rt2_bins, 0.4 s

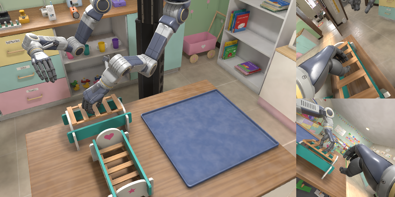R 572 -195 998, 37 52 -77, 43 63 64, 34, tips 15 22 125, 21 72 125, 4 71 126, -12 71 122, -27 74 109. L 590 11 917, -10 -12 -99, -71 71 -2, 16, tips 15 -33 124, 21 -63 125, 4 -64 125, -13 -62 122, -27 -61 109. Base. Camera 1225 517 1609, -71 -29 -64, -37 93 -1

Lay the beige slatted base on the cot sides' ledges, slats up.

0 128 128 128 128 128 128 164 128 128 128 128 128 128 128 128 128 128 128 128 128 128 128 128 128 117 127 129 128 252 128 128 128 128 128 128 128 128 128 128 128 128 128 128 128 128 128 128
